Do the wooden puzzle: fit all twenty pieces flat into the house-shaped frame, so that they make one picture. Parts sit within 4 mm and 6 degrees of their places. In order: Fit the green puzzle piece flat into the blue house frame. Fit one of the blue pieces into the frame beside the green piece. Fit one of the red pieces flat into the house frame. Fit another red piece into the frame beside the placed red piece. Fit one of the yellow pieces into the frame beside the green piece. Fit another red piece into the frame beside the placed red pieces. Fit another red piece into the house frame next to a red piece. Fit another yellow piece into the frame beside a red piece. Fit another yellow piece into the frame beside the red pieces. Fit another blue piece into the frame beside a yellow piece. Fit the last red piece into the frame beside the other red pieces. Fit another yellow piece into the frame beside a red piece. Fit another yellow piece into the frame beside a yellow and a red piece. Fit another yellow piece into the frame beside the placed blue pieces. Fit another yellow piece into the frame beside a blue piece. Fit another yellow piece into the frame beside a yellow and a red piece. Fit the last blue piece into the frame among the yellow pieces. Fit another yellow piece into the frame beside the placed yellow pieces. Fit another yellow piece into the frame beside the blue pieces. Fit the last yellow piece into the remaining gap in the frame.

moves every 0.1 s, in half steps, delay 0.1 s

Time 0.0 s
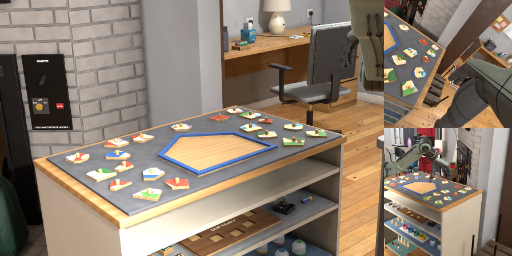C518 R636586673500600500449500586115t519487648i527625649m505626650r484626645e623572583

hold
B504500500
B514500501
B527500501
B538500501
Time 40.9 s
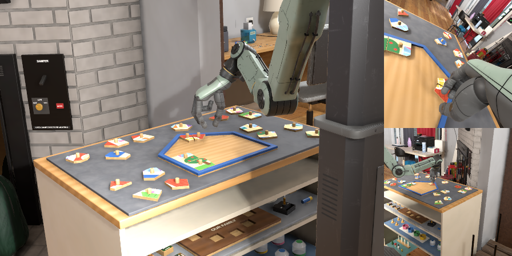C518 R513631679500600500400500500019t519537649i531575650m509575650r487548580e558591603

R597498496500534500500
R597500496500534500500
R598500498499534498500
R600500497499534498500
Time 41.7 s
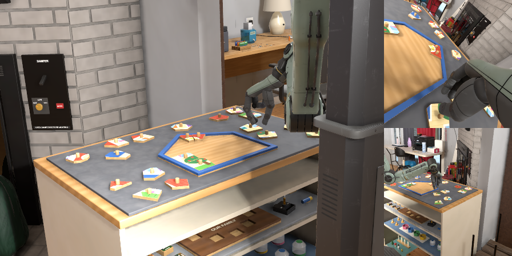C518 R557630678500600500413500550019t519537649i531575650m509575650r487548580e573599587

R598500498500536500500
R598498498499534498500
R597504496499534498500
R597512496499534498500
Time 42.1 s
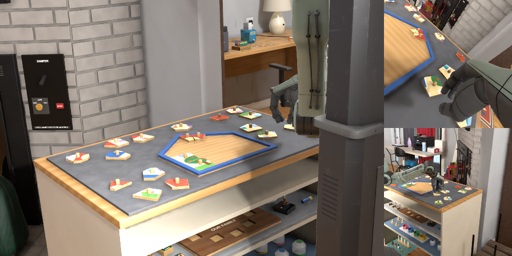C518 R579630678499600500430499572019t519537649i531575650m509575650r487548580e578600583

R593514498501532497500
R587512499501530497500
R572514499499526498500
R550514500499518498500
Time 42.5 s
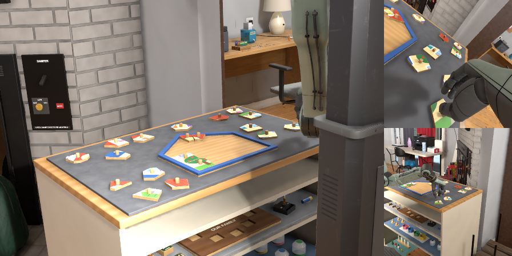C518 R599633677499600500450499586019t519537649i531575650m509575650r487548580e582601580

R527510501501510497500
R509506500
hold
hold
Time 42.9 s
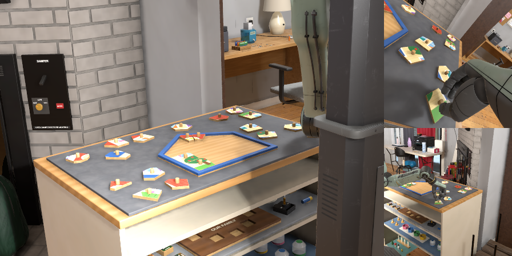C518 R604635677500600500456500590019t519537649i531575650m509575650r487548580e583601579

hold
R499510498
R499522498t500503500i499498500m500498500
R499522498t500506500i499495500m500495500
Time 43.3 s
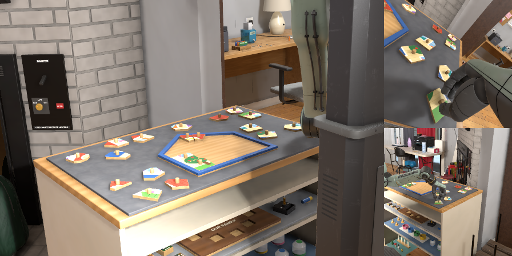C518 R604637677500600500455500590019t519537649i531575650m509575650r487548580e583601579

R500516500i500495500m500495500
R500510500t500505500i500495500m500495500
Rt500505500i500495500m500495500
Rt500505500i500495500m500495500
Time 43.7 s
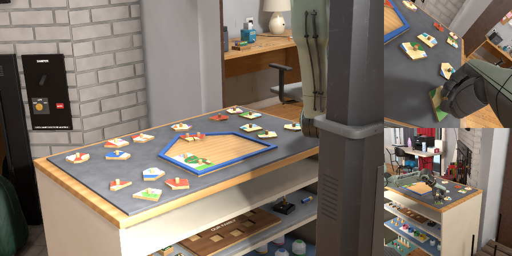C518 R604640677500600500455500589007t519543649i531569650m509569650r487548580e583601578

Rt500501500i500494500m500494500
Rt501503499i500498499m499499499r500500499
Rr500500498
R500498500i499501499r500501497
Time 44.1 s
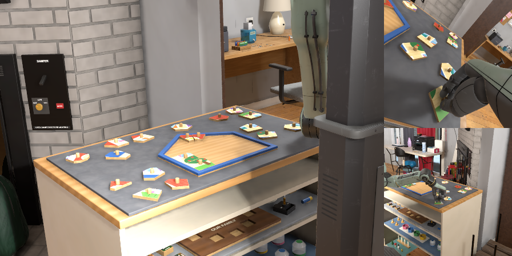C518 R604640677500600500455500589003t519544649i531566650m508566650r487548579e583601578

R500492500
R500482500
R497476499
R486472493500504500500
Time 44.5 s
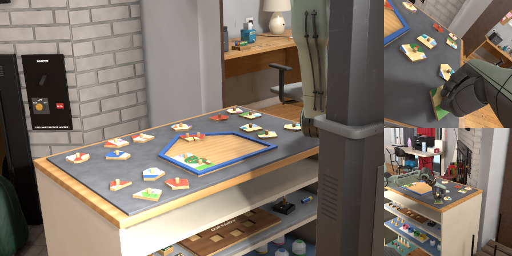C518 R604638677500600500455500590003t520545649i531568650m508567650r487549577e583601578

R470472483498508501500
R449476470498512501500
R435480461500516500500
R422486454500520500500
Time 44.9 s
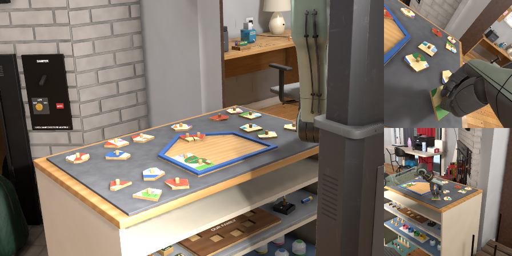C518 R596632672500600500462500593003t520545649i531568650m508567650r487549577e579603574

R416492450500522500500t499502499i500498499r500500499
R414498450500522500500
R414500450500522500500
R414500449501522502500
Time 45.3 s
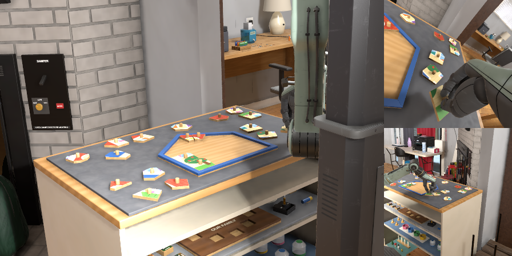C518 R577630661501600500479500598003t519545649i531567650m508567650r487549576e570606558

R416500450499522503500
R422500452498522501500
R426502456500520500500
R429502459501518502500
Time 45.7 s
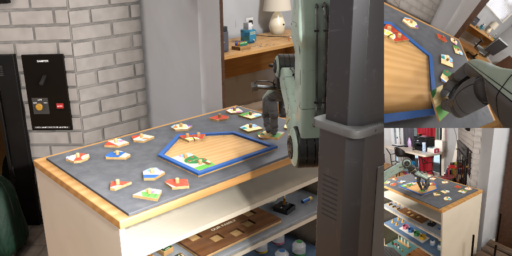C518 R559630650501600500496500600003t519545648i531567650m508567650r487549576e568606542

R433500462499518503500
R435500461498518501500
R435500461498516501500
R435500463499516503500
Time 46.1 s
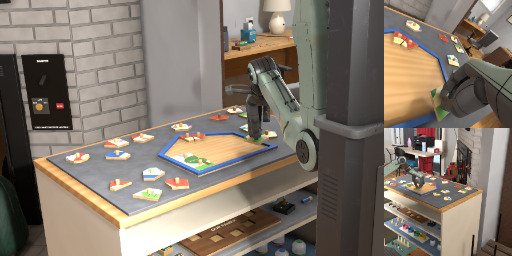C518 R544630641501600500510500600003t519545648i531567650m508567650r487549576e572605536

R437502462499516503500
R435502463498516501500
R435500461498518501500
R435502461498518501500
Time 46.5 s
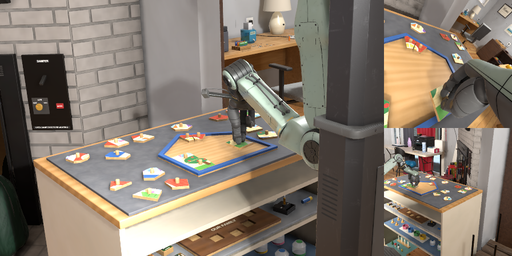C518 R530631632500600500523500597003t519545648i531567650m508567650r487549576e576605538

R435506463498516501500
R447512469498514501500
R461516480498510501500
R477520488498506501500
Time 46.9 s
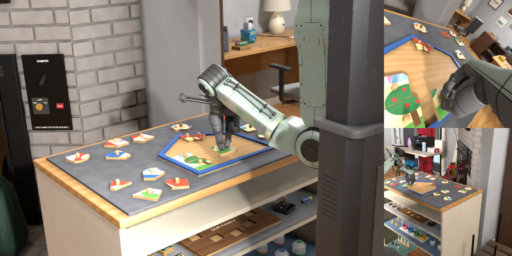C518 R517632625501600501534499594003t519545648i531567650m508567650r487549576e575606544

R488522492
R497516497
hold
R500500500
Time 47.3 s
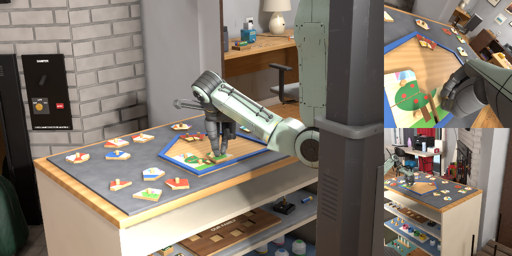C518 R515636623500600500536500593003t519545648i531567650m508567650r487549576e574606545

hold
hold
R497500499500502500500
R497504499
R499506498500502500500
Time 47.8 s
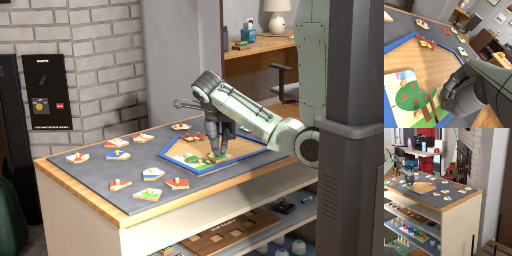C518 R515636623500600500537500593003t519545648i531567650m508567650r487549576e574606545

R499508498
R499508498
R500508496
R500506496
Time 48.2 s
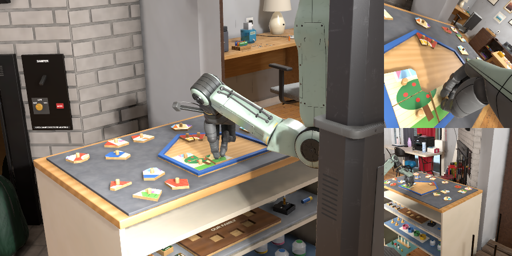C518 R515638623500600500537500593003t519545648i531567650m508567650r487549576e574606545

R500504500
R500504500
hold
hold
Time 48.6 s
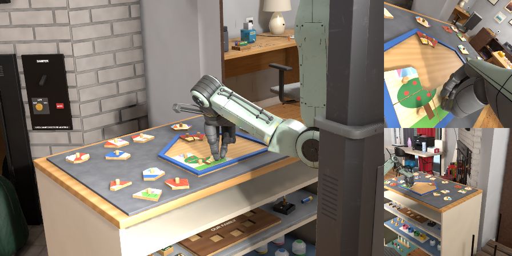C518 R514639622500600500537500593003t519545648i531567650m508567650r487549576e575606545

Rt501502500
Rt500501500i500499500
R500498500t500499500i500501500m500501500
hold
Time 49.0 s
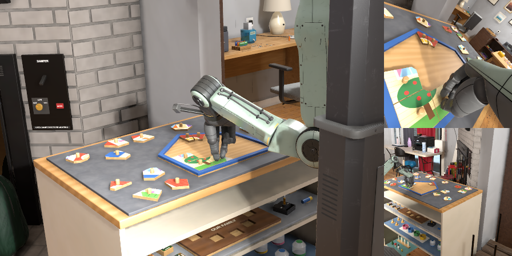C518 R515639622500600500537500593003t519545649i531568650m508567650r487549576e575606545

Rt500499500i500501500m500501500
Rt500499500i500501500m500501500
Rt500498500i500502500m500502500
Rt500496500i500504500m500504500
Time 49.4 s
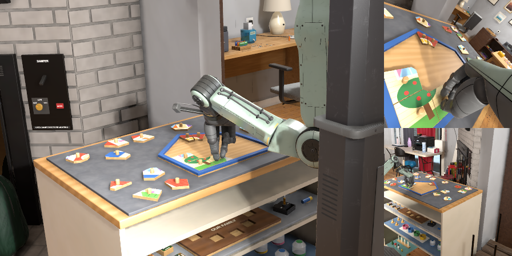C518 R515639622500600500537500593006t519544649i531569650m508569650r487549576e575606545

hold
Ri500502500r500500502
Rt501498500r500499503
R500496500r500499503
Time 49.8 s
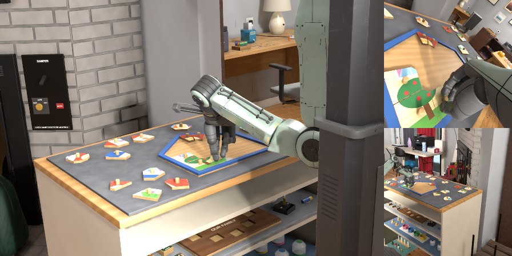C518 R515639622500600500537500593013t519540649i531572650m508572650r487549577e575606545

R502490499
R500480500r500500501
R500474500i500501500m500501500
R489474496500498500500t500498500i500503500m501503500r500500501
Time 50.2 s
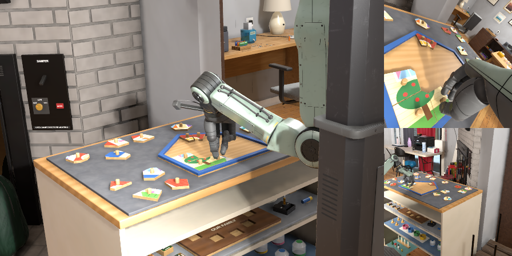C518 R515636622500600500537500593014t519539649i531572650m508573650r487548579e574606545

R475478487500496500500
R455484478500494500500
R437488471500492500500
R423494464500490500500
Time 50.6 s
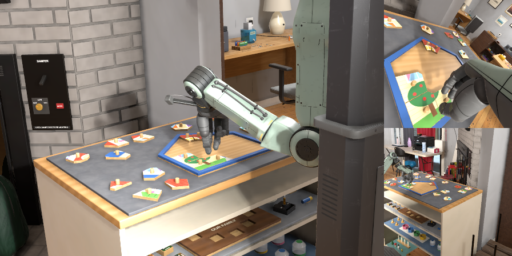C518 R507631619500600501534500594019t519537649i531575650m509575650r487548580e571606548

R414498459498488501500
R411498457498486501500
R411498457498486501500
R411500458498488501500
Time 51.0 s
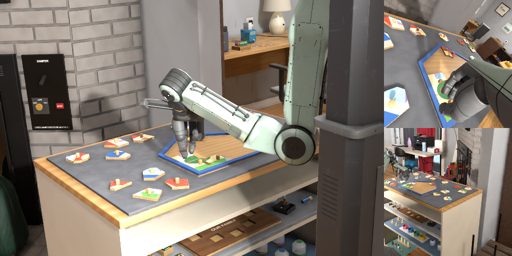C518 R488630610500600501525499597019t519537649i531575650m509575650r487548580e561606552

R411500458498488501500
R411500457498488501500
R409500457498486501500
R411504458499486503500
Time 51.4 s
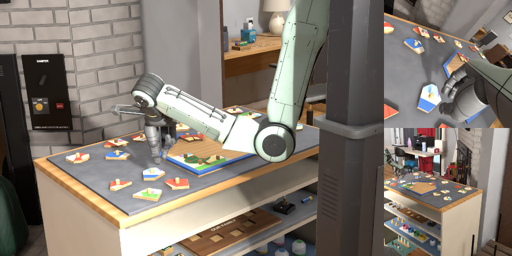C518 R468631600501600500516500599019t519537649i531575650m509575650r487548580e548604554

R411510458499488503500
R417514460498488501500
R423512464498488501500
R439512472499492503500
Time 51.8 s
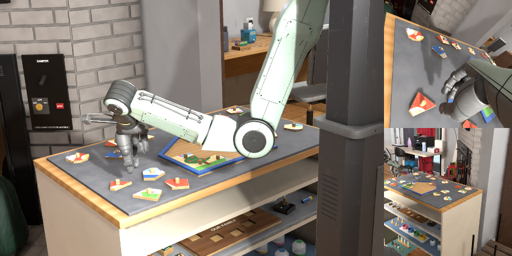C518 R449633591501600500507500600019t519537649i531575650m509575650r487548580e535601553

R461514480499494503500
R481510491
hold
R500500500
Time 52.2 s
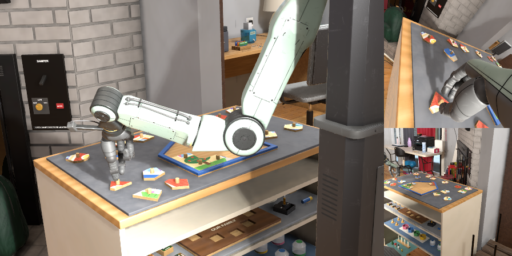C518 R441635587500600500503500600019t519537649i531575650m509575650r487548580e528598552

hold
hold
R500508500
R500520500t500501500m500499500
R500524500t500505500i500496500m500496500
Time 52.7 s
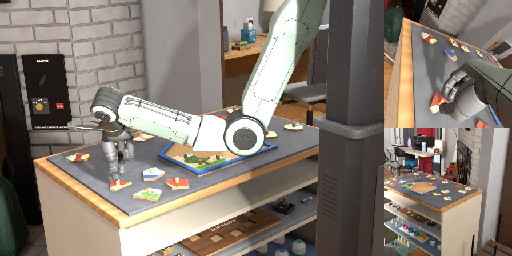C518 R442636587500600500503500600019t519537649i531575650m509575650r487548580e529599552

R500520500m500495500
R502512499t500505500i500495500m500495500
Rt500504500i500495500m500495500
R500502500t500504500i500495500m500495500
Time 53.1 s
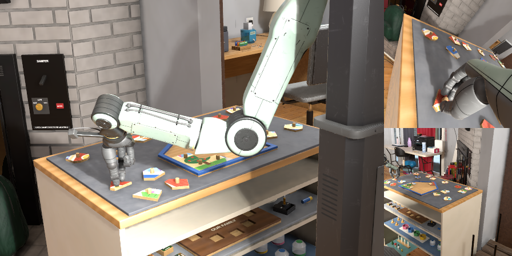C518 R442640587500600500503500600010t519542649i531571650m509571650r487548580e530599552

Rt500504500i500495500m500495500
Rt500499500i500495500m500499500
R500500500502500499500t500501500i499498500m499498500
R500498500t500504499m499498499r500500499
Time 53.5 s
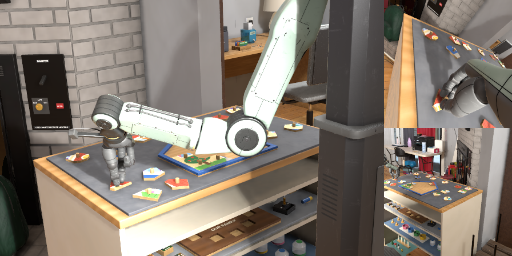C518 R442640587500600500503500600003t519544649i531566650m509567651r487548580e530599552

R500494500i499500499r500501497
R500484500r500500497
R501476502r500500497
R506474508500496500500
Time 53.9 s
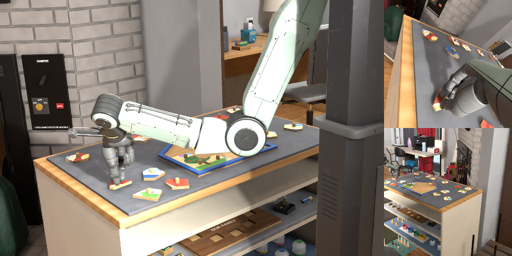C518 R442639587500600500503500600003t519545649i531567650m508566650r487549577e529599552

R512472521500490500500
R519474538500482500500
R527478551500474500500
R534486562500470500500
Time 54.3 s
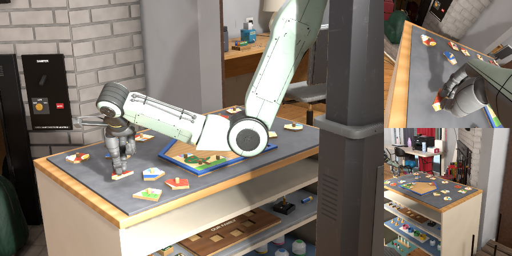C518 R444633592500600500495500600003t519545649i531567650m508566650r487548576e532600553

R539492568500466500500
R541496572500464500500
R539498572500466500500
R539500572501466502500
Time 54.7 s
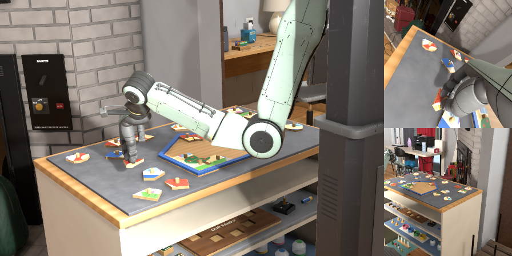C518 R452631606500600500469500595003t519545649i531567650m508566650r487548576e543603557

R539500572503464501500
R541500572502464499500
R539500572500466500500
R539500572501466502500
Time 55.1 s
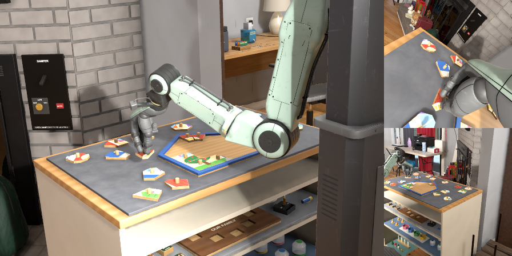C518 R460631622501600500445500583003t519545649i531567650m508566650r487548576e550604560

R539500572503464501500
R539498572502464499500
R539498572500466500500
R540500570500466500500
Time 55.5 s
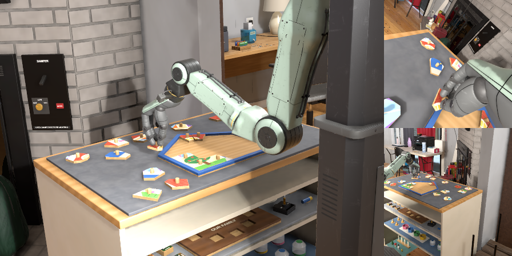C518 R469630639500600500424500565003t519545649i531567650m508566650r487548576e552604566

R539500572502464499500
R539500572502464499500
R539500572500466500500
R536502567500468500500
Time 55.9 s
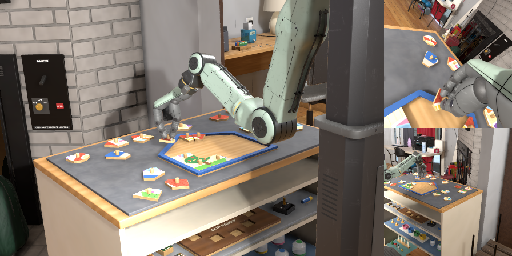C518 R477630655500600500409500542003t519545649i531567650m508566650r487548576e550601577

R532506558500472500500
R524510544500478500500
R516516530500484500500
R510520517502490499500
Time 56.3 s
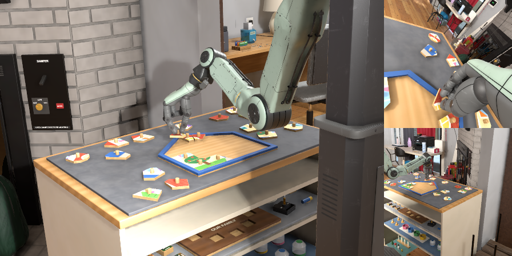C518 R484632668499600500402499522003t519545649i531567650m508566650r487548576e550596590

R507520510502496499500
R503514503
R500506500500500500500
hold
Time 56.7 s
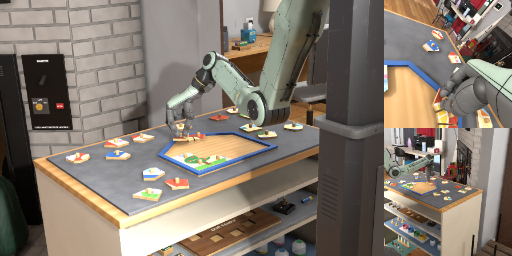C518 R486636671500600500401500517003t519545649i531567650m508566650r487548576e550595593

hold
R501500502500492500500
R503500501500488500500
R501502502500492500500
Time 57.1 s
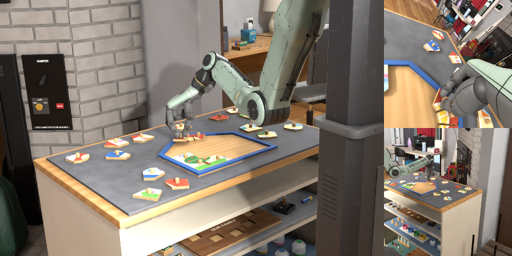C518 R486636671500600500401500514003t519545649i531567650m508566650r487548576e550595593

R500504500
R500506500
R500508500
R500508504
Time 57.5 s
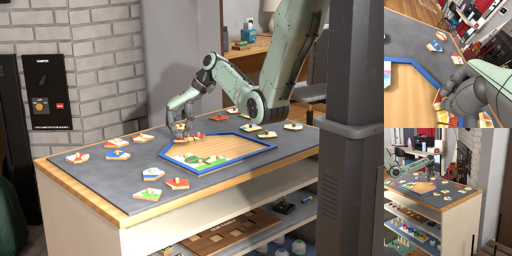C518 R486637671500600500401500511003t519545649i531567650m508566650r487548576e549594594

R499506507
R498504505
R499506503
R500504500
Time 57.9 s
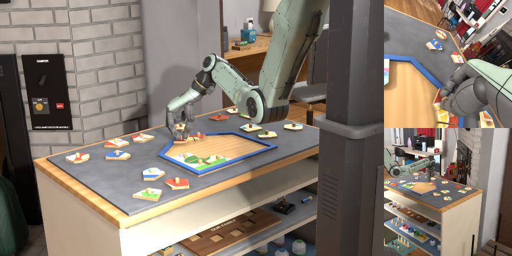C518 R486639672500600500401500511003t519545649i531567650m508566650r487548576e549594595

hold
hold
Rt499502499i500499500
Rt500501500m500499500
